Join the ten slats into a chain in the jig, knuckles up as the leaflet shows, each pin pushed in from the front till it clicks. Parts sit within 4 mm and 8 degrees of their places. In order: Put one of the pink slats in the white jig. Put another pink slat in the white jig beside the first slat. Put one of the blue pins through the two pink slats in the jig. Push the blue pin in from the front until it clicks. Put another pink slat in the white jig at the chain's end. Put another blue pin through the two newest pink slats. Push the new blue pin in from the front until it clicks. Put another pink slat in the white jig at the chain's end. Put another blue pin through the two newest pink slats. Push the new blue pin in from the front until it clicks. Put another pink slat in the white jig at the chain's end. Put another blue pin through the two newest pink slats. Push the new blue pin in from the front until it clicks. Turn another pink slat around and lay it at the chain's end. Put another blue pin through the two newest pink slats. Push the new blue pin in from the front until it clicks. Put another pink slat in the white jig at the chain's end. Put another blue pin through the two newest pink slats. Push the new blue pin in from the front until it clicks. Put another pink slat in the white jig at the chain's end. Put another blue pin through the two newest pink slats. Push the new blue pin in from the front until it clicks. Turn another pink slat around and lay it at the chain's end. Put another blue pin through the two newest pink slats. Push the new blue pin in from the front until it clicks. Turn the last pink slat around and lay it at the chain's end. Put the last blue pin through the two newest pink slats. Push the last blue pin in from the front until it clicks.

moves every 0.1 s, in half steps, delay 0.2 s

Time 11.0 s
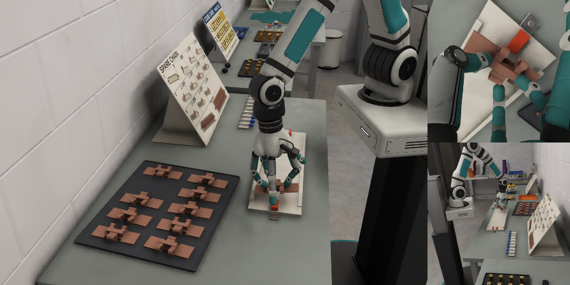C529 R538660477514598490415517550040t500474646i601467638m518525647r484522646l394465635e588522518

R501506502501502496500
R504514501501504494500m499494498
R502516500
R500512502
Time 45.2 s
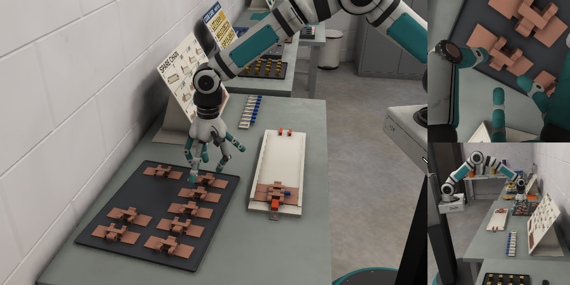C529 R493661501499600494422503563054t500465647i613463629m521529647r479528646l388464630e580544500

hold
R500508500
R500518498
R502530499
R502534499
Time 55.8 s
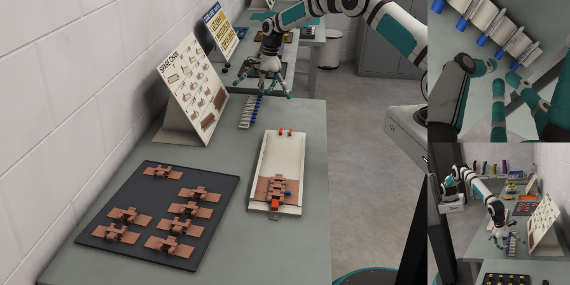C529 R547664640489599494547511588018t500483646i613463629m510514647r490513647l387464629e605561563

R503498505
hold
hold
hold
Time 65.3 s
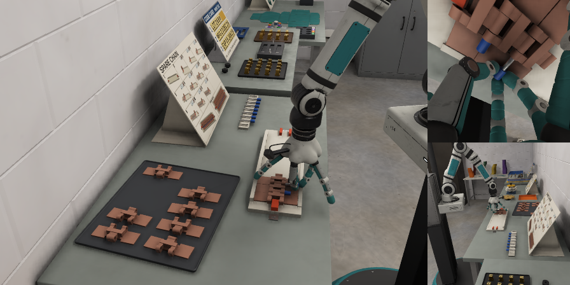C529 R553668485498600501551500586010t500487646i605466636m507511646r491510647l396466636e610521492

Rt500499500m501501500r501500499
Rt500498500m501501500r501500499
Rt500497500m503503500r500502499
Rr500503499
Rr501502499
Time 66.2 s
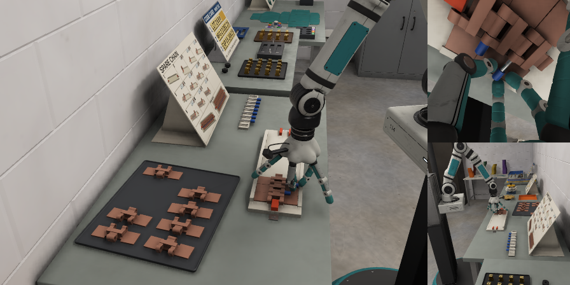C529 R552668486497600501551501586019t500483647i607465635m510514646r489514647l396466636e610521492

R529498507499464496500t500499500i503499497r500501500l495499497
R524498519500464498500i505499496l494498495
R513498522500474500500i505499495l494498495
R504498517500484500500
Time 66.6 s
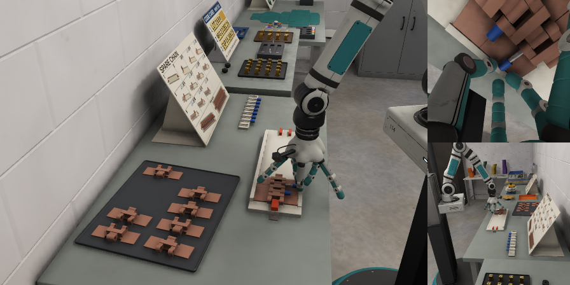C529 R557668486500600500533500595019t500483647i608465634m510515646r489514646l392465634e612520492

R491500512500492500500i502499498l498499498
R481500510
R475498508
R469498509l496499496
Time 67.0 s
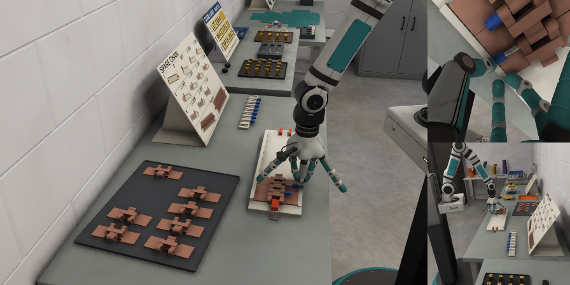C529 R556668489500600500522500598020t500483646i612464630m510515646r489515646l391465633e612520493

R471498507t500499500
R478498507
R484498504l498499498
R493498502
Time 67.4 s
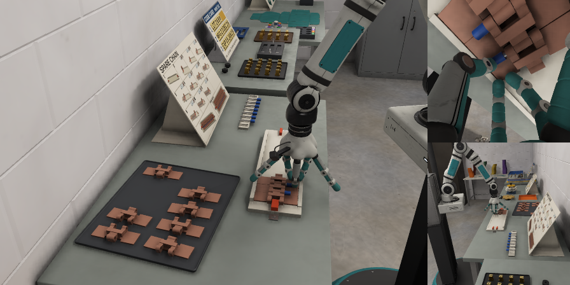C529 R552668490500600500522500598020t500482646i612463629m510515646r489515646l391465633e609521494

R502498500
R509496498t500499501l496499496
R513492499
R511488499
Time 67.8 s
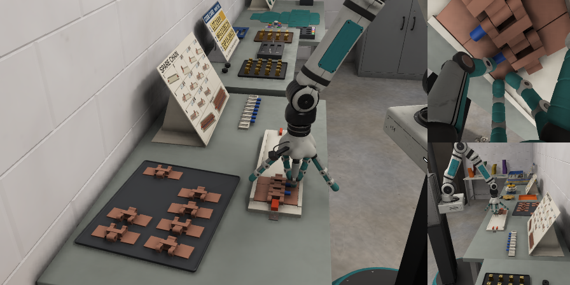C529 R552668490500600500522500598020t500482646i612463629m510515646r489515646l392465633e609521494

R506490500t500501500
R504494501
hold
hold
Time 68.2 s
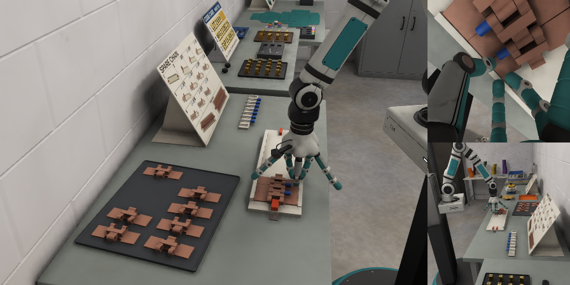C529 R553666490500600500522500597020t500482647i612463629m510515646r489515646l391465633e611520494

R501484502
R500472502500498500500t500498500m501501500r499501500
R489470501500494500500t500495500m503504500r497504500
R473478499498486500500t500492499m505507500r495507500
R447488497498472500500t500490499m507509500r494509500
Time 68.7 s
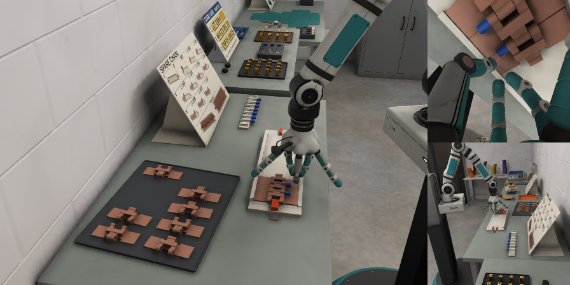C529 R553663490500600500522500598020t500482647i612463629m510515646r489515646l391465633e614519494

R423496495498460501500t500489500m507509500r493509500
R399500493498448501500t500491500m506508500r494508500
R382500493498438501500
R372500492497434503500
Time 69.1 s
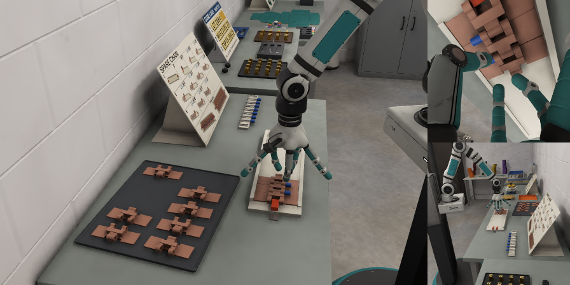C529 R542660489500600499503501600042t500471646i612463629m517523646r483523646l391465633e609521494

R372500492497434503500
R374500491497434505500
R378498492497436505500
R392498493497444505500
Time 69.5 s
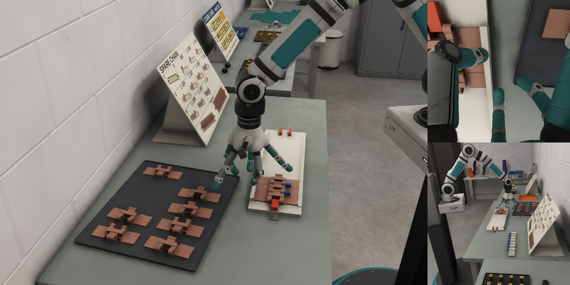C529 R516661487500600497457503590054t500465646i612463629m520528646r479528646l391465633e593531493

R413498494497454503500
R441498495497468503500
R463498499499480504500
R484498500
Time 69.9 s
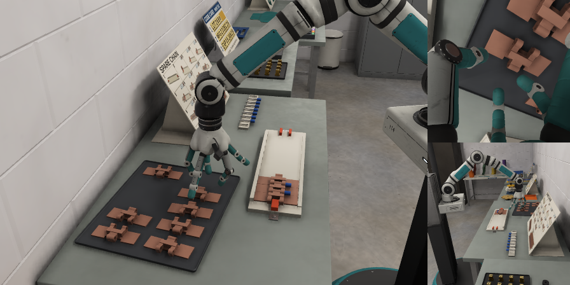C529 R492661485500600495424503564054t500465646i612463629m520528646r479528646l391465633e579544493

R496498501500498502500
hold
hold
R502508500
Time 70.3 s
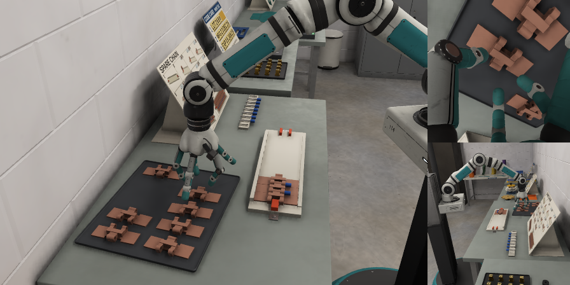C529 R487661485499600494418503557054t500465646i612463629m520528646r479528646l391465633e577548493

R502520499
R502530499
R502534500
R502530500
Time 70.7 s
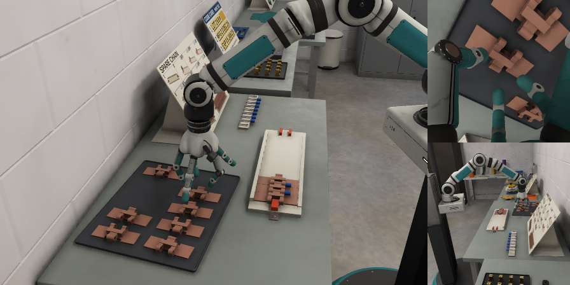C529 R487663484499600494418502557054t500465646i612463629m520528646r479528646l391465633e576549493

R502520500
R502510500
R501502502
hold
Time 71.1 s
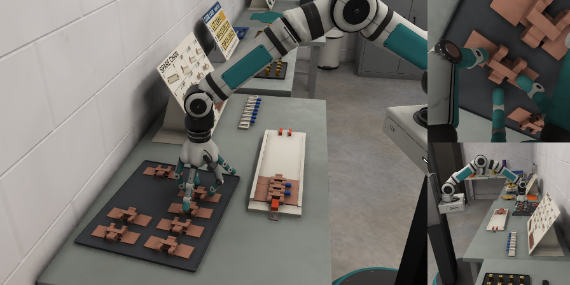C529 R487669484499600494418503557054t500465646i612463629m520528646r479528646l391465633e574552492

Rt500501500m500499500r501499500
Rt500504500m498497500r503497500
hold
Rt500504500m498497500r503496500
Rt500504500m498497500r503496500
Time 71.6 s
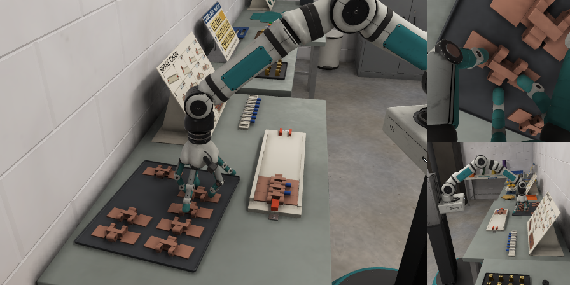C529 R487670484499600494418502557051t500467646i612463629m520527646r480527646l391465633e574552492

Rm498497500
Rt500499500m500501500r500499500
Rt500502499i498501502m499498499r501499499l497499497
Ri495502504l499500499
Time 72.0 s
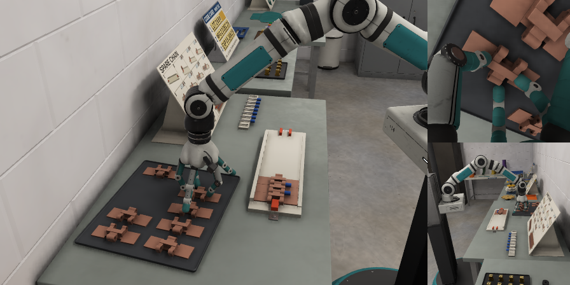C529 R487670484499600494418502557043t500471646i612463629m518525646r483523646l391465633e574552492

Rt500503499i494502505m498498499r501499499l501500500
Ri494502505
Ri495502504l499500499
Ri495502503l498499498
R502496500i497501502m499497499
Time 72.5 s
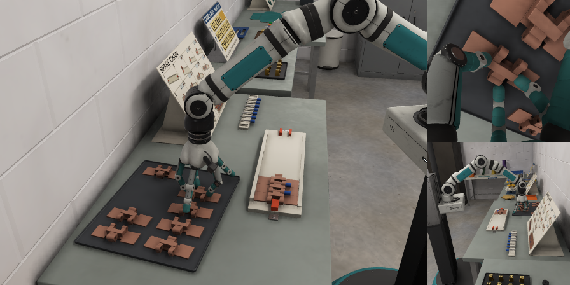C529 R487670484499600494418502557041t500472646i607465634m517525646r484522645l395466636e574552492

R502482500
R501468502
R505456503500498500500i499500501
R515454506
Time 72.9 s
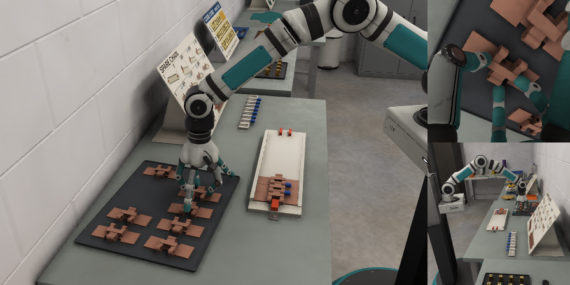C529 R487668484499600494418502557041t500472646i602467637m517525646r484522645l397466638e575550492

R536464513499498498500
R560480524499498496500
R586492534498498493500
R605496541498496491500
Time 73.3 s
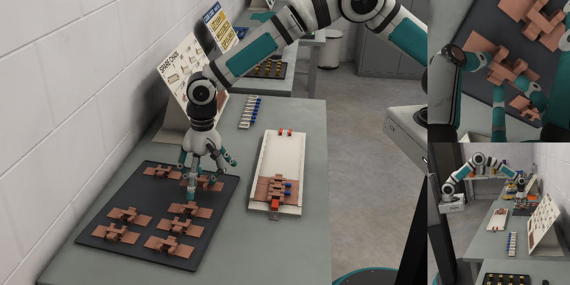C529 R490661485499600494417503556041t500472646i602467638m517525646r484522645l397466638e579545493

R617498544497496489500
R621500545497494489500
R619500545496494491500
R615500544498496491500
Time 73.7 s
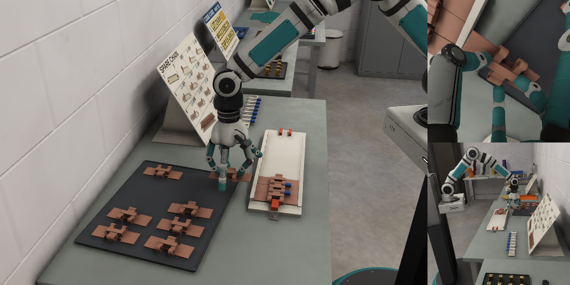C529 R511660493505600492416508554041t500472646i601467638m517525646r484522645l397466638e589534497

R598500537498496491500
R575500530498496491500
R551498519
R534498513
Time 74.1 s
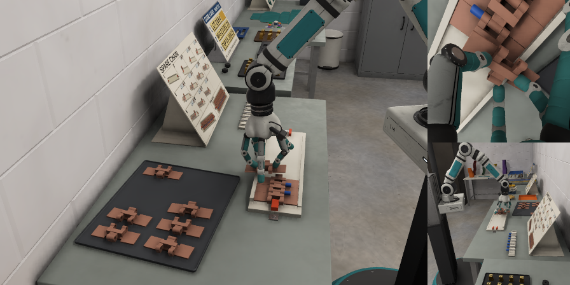C529 R535660502511599490415514551041t500472646i601467638m517524646r484522645l397466638e600526501

R523498508500500498500
R515500506
R507500504500500498500
hold
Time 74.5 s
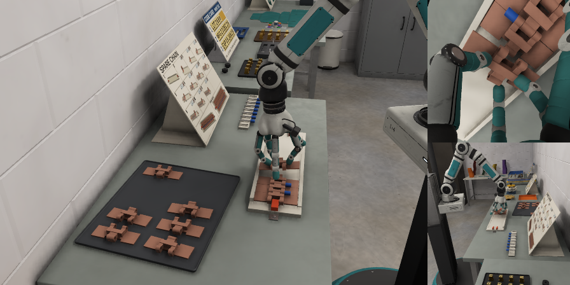C529 R543660505513599490415517550041t500472646i601467638m517524646r484522645l397466638e604524502

hold
hold
R502504500500500498500
R502510500501500496500
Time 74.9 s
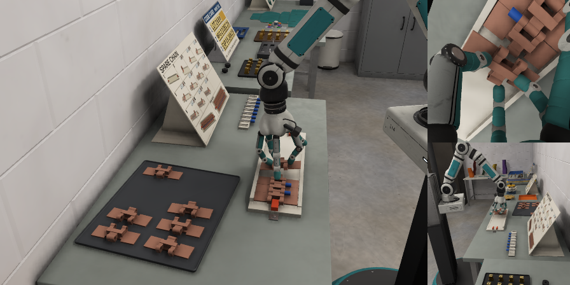C529 R544660505514598490415517550041t500472646i601467638m517524646r484522645l397466638e604524502

R500514500
R500512500
R500506502
R497502503
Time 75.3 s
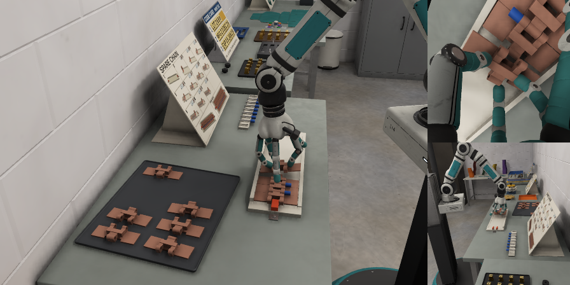C529 R544663505516598491415519550041t500472646i601467638m517524646r484522645l397466638e602525502

R498502501
R500502500
R504502501
R506502501
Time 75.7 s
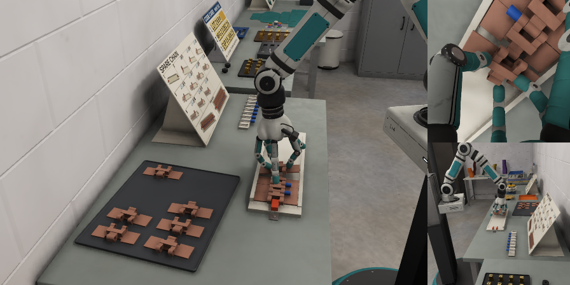C529 R543664505516598491415519550041t500472646i601467638m517524646r484522645l397466638e600526502

R504504501499500504500
R502508500500500508500
R504508501503500513500
R506506500504500517500
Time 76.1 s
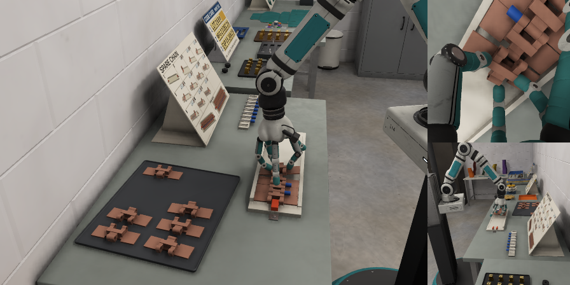C529 R544665505514599490415517550041t500472646i601467638m517524646r484522645l397466638e601526502

R506504500504500517500
R506504500504500516500
R504506501503500511500
R502506500500500506500
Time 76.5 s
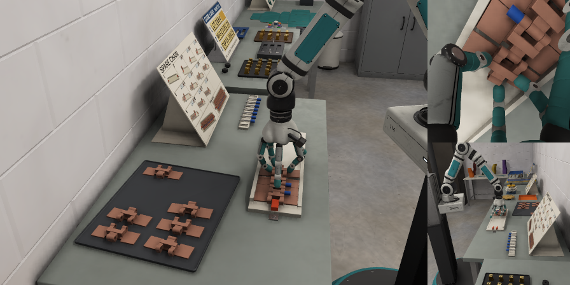C529 R544667505503600493414506550041t500472646i601467638m517524646r484522645l397466638e604524502

R502504499
R502500499t500501500m500498500l497499498
R502498499m500499500l499500499
Rt500499500m500501500l499500500
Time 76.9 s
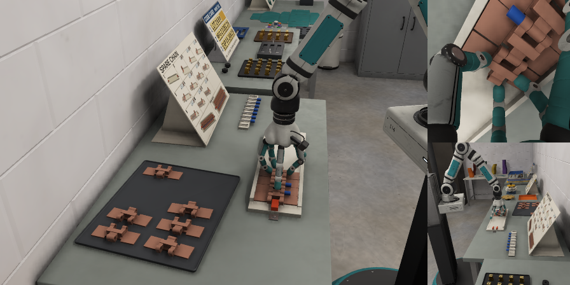C529 R544668505499600494414502550041t500472646i601467638m517524646r484522645l397466638e605523501

Rm500501500r499501500
Rt500499500m501501500l502500501
Rt500499500m501501500r499502500l501500501
Rt500499500
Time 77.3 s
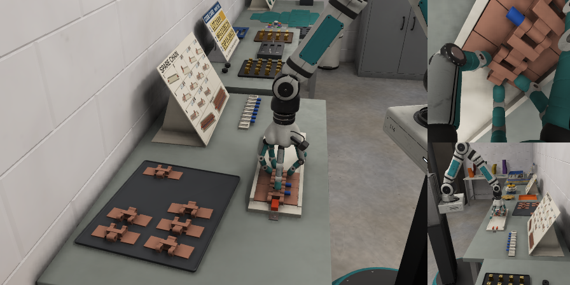C529 R544668504499600494414502550042t500471646i601467638m518525646r484522645l396466637e605523501

Rt500498500i503499498r498502500l495499496
Rt500498500i507498495r498502501l494498495
Rt500498500i508497493r498502501l492498493
Ri507498494m501500500l493498494
Ri505498496l494498495
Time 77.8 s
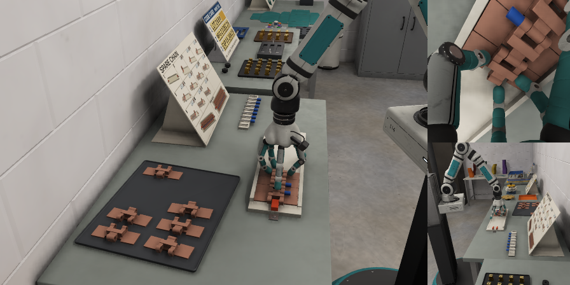C529 R544668504499600494414502550046t500469646i604466636m519526646r482524645l398467638e605523501

Rr499501500
R502496500i502500498
R502484500i501500499l496499497
R501472502l496499497
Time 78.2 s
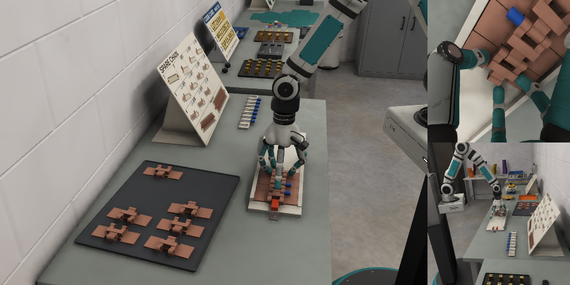C529 R544668504499600494414502550048t500468646i612463630m519526646r481526646l394466636e605523501

R502464509500504500500l496499497
R503466521500508500500t500501500m499499500r501499500l496498496
R503478546500514500500t500504500m497496500r503497500
R503492571500522500500t500507500m495494500r505494500l497499497
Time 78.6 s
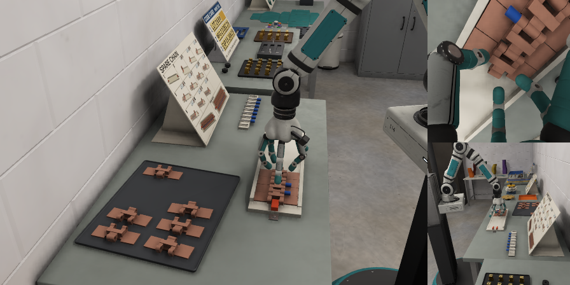C529 R544663505499600494414502551049t500468646i613463629m519526646r481526646l391465633e609521501

R502500598500532500500t500510500m494492500r506492500
R502502614500540500500t500511500m493491500r506491500
R501502624500544502500t500501499i499500501m499498499r501499499l500501500
R503502627500544502500t500502499i496501504m498497499r502497499l504501504
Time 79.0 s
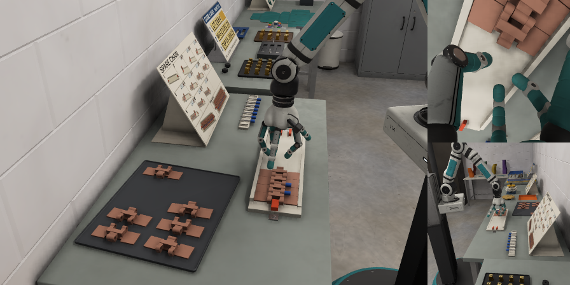C529 R544661519498600494424502565036t500475646i613463629m515521647r485521646l387463629e610521506

R505504627500544500500t500502500i500500501m499498500r501498500l500499500
R505504627500544500500t500503501i501500499m498497501l499499499
R503502627500544500500t500503501m498497501r502497501
R503502627498542500500t500501500i501500499m499499499r501499500
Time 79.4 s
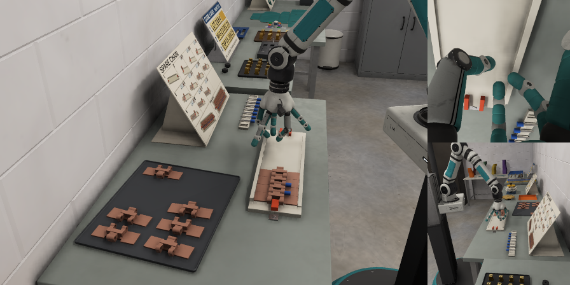C529 R545662546495600494448503586025t500480646i611464631m512516646r488517646l389464631e608524517

R503502627498542501500t500503499i499500501m498497498r502497499l502501502
R503502625500544502500t500499500i502499498m499499500r500499500l500501500
R503502625500544500500t500503499i501499499m498498499r502498499l501501501
R503502625498544500500t500502499i499500501l502501502
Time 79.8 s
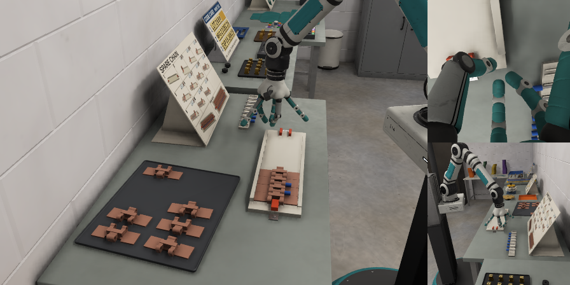C529 R545662573493600493478505597019t500482646i610464632m510513646r489515646l388463629e606530530

R503502625498544501500i497501502l505501504
R503502625498542501500t500499501i502500498m501502501r500500501l499499498
R503502625498542500500t500500501i502499498m500500501r500499500l498499498
R504502621498542500500t500501500i499501501m500499500l501500501
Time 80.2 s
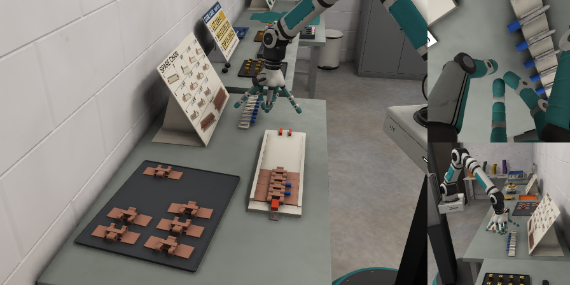C529 R545663600491599494511507599014t500485645i609464632m509512645r491513646l390464632e605539544

R504502606498538501500t500499501i502499498m501501501r499501501l498500498
R504502588500532502500r499501501
R503500561500522502500
R501498537500514500500i501500499
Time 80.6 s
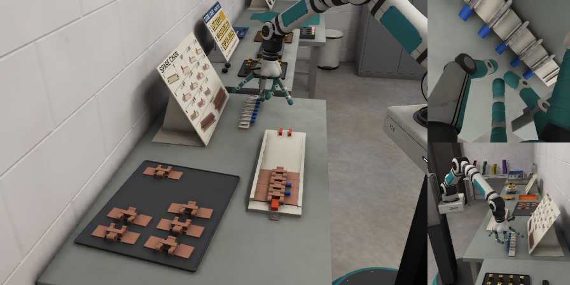C529 R546664626489599493540510591015t500484646i610464632m509512646r491513646l390464632e604553557

R500496516
R501498504
R502498499
hold
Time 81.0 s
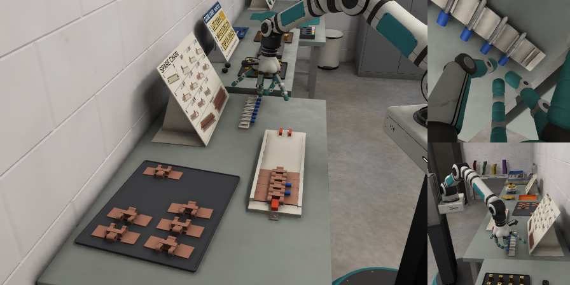C529 R546664636489599494551511586017t500483647i612463629m510513647r490513647l388464629e604560562

hold
hold
R503496497
R501496494
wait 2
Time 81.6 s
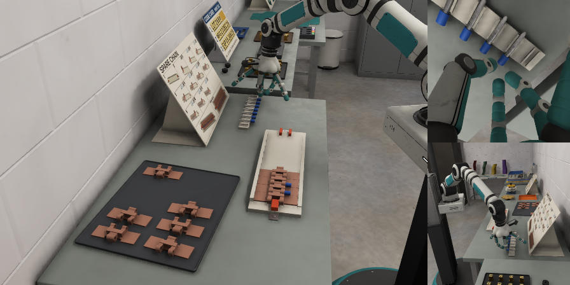C529 R546664636489599494550511586017t500483647i612464629m510513647r490513647l388464629e604560562

hold
R498506500
R496516501
R494522500500498500500
R494524499
